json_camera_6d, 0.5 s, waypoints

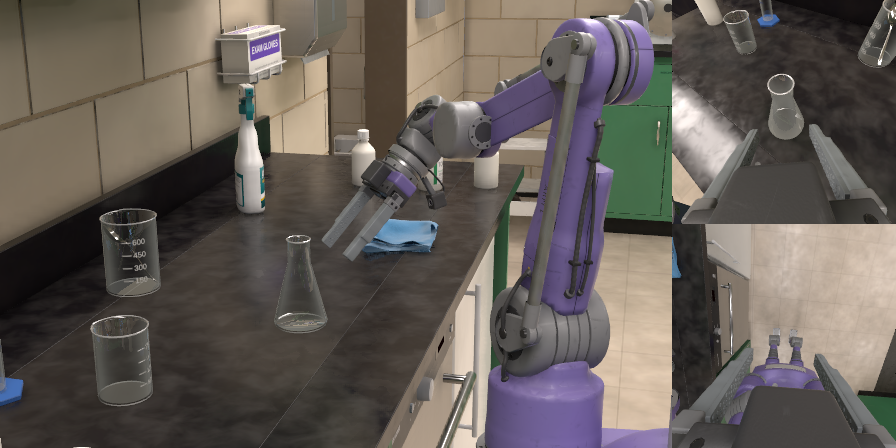R 511 -241 1501, 2 96 29, 96 7 -28, 80. L 7 32 1505, -63 77 -8, -42 -25 87, 66. Camera 578, -2 -96 -29
{"right": {"position": [0.511, -0.241, 1.501], "rotation": [0.291, -0.279, 0.915, 0.957, 0.067, -0.284], "gripper": 0.080}, "left": {"position": [0.007, 0.032, 1.505], "rotation": [-0.655, -0.581, -0.483, -0.422, -0.249, 0.872], "gripper": 0.066}}

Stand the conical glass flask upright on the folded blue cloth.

{"right": {"position": [0.511, -0.241, 1.501], "rotation": [0.291, -0.279, 0.915, 0.957, 0.067, -0.284], "gripper": 0.080}, "left": {"position": [-0.069, 0.058, 1.478], "rotation": [-0.655, -0.581, -0.482, -0.421, -0.248, 0.872], "gripper": 0.066}}
